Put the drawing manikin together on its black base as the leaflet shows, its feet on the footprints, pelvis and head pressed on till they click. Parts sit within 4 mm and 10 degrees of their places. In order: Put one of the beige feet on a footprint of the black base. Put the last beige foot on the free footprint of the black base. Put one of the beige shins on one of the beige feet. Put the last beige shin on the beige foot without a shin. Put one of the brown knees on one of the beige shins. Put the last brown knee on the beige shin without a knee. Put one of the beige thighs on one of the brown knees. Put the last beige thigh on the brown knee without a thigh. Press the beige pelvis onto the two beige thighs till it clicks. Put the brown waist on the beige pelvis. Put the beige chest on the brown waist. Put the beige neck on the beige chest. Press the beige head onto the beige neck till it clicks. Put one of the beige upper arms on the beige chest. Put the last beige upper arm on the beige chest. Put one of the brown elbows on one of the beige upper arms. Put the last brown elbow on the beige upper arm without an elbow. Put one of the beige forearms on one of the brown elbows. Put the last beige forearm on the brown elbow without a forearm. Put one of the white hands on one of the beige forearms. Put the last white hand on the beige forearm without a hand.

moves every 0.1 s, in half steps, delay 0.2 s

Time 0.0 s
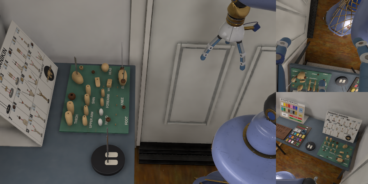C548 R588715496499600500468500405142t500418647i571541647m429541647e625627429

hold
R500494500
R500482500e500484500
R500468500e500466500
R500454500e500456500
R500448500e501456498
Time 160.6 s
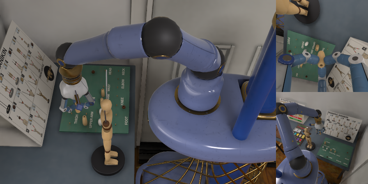C548 R457733443501600508402499518011t500485632i511506632m489507632e521629411

R491422423510492498500
R491424423511492496500
R494422422511492496500
R501422426511490496500
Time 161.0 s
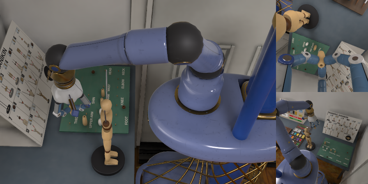C548 R456716427501599515401499512011t500485632i511506632m489507632e531627405

R513420429509490495500e531498486
R526420435508492497500e536496488
R542422442508494497500
R556422451506496496500
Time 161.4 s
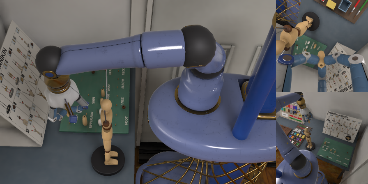C548 R458700413502598522400500506011t500485632i511506632m489507632e538626402

R563424459505496498500
R568428463505496498500
R571432465506496496500
R570438468506496496500
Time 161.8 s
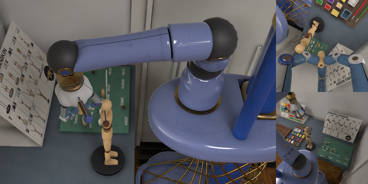C548 R471684404501597526400501503011t500485632i511506632m489507632e550621405

R556460479506496496500e541490508
R538482489503498497500
R520496496
hold
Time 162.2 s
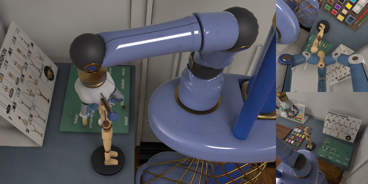C548 R483675399502596529400502500011t500485632i511506632m489507632e559618408

hold
hold
R505514504503498503500
R507526508506496507500
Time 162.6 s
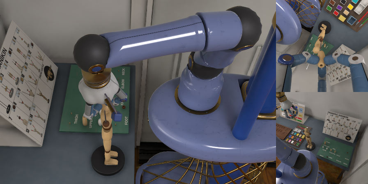C548 R484675399502596529400502500011t500485632i511506632m489507632e559618408

R507528510506498507500
R502524510
R500522509m510492491
R500524509
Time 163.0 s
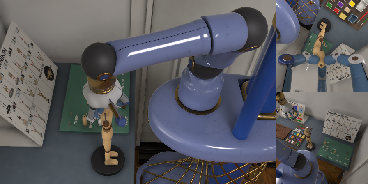C548 R485680401498595532400498499011t500485632i511506632m489507632e563618408

R500538513
R500554520
R500564524e504508491
R502568525e501510487
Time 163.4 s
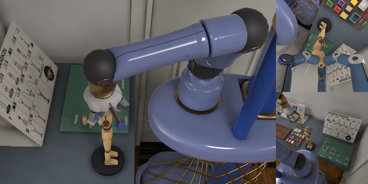C548 R485688404498595532400499499011t500485632i511506632m489507632e563618408

R502568525e499508488
R502566525e496508489
R500552520e495506491
R501534512e496504494
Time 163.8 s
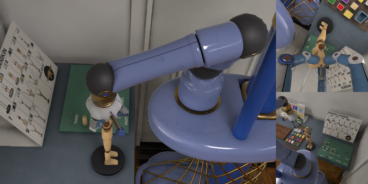C548 R485703410498595533400499499011t500485632i511506632m489507632e563620405

R499516506e499502497
hold
R500500500
hold
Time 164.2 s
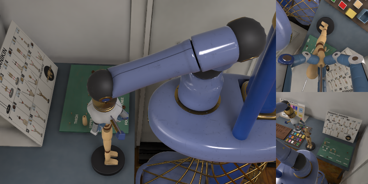C548 R485708411498595532400498499011t500485632i511506632m489507632e562621404

Rt500505497i494496496m507494494
R500500500t500502499i498498499m503498498
R499502502t500499500i501500500m499500500
Rt500498500i501501500m499501500
Rt500498500i502501500m498501500
Rt500497500i502501500m497502500
Rt500497500i503502500m497502500
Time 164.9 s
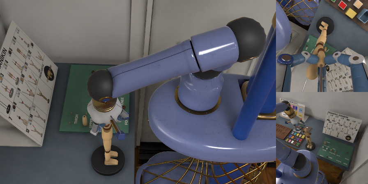C548 R485708411498595532400498499014t500483632i512507632m487507632e562621404

Ri504502500m496502500
R501496498
R502478492t500495500i506503500m494503500
R500456485
